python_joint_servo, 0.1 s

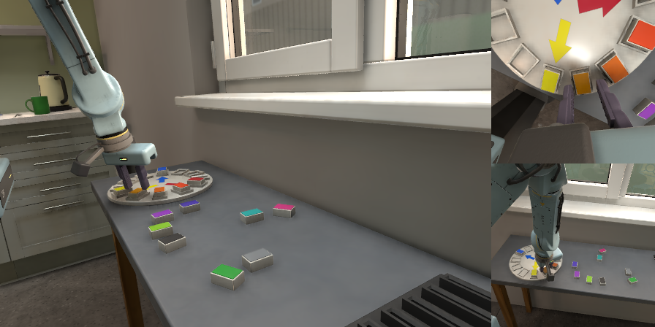R joints 53 43 26 129 -29 10 -53, 425 -181 46, 18 16 -97, 67 -74 1, 32. Torso joints 515. Camera 299 -921 245, 48 85 -24, 86 -51 -7
arm.servo_j([0.923, 0.752, 0.445, 2.244, -0.505, 0.168, -0.917])
arm.gripper.move(0.032)
torso.move(0.515)

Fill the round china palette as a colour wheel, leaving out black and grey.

arm.servo_j([0.948, 0.719, 0.462, 2.233, -0.494, 0.218, -0.915])
